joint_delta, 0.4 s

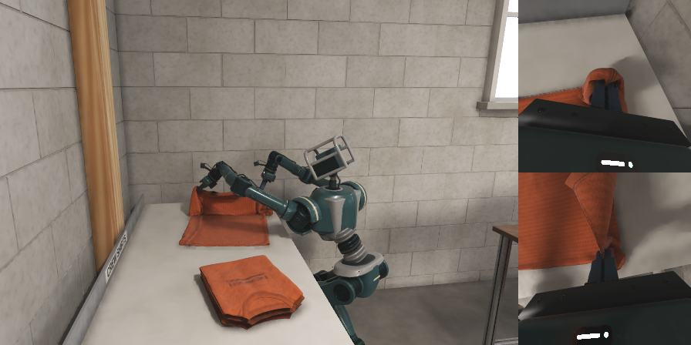R joints 100 0 -62 85 85 -99 33, 428 113 948, 24 32 -92, 78 -62 -1, 3. L joints -54 141 60 72 78 -65 59, 675 359 952, 68 31 -67, 42 -91 1, 3. Torso joints 150. Base. Camera -969 1525 1527, 69 -69 -23, -71 -71 0

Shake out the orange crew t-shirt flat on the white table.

R466493468493495492505498 L465502491492520513499498 B500500500
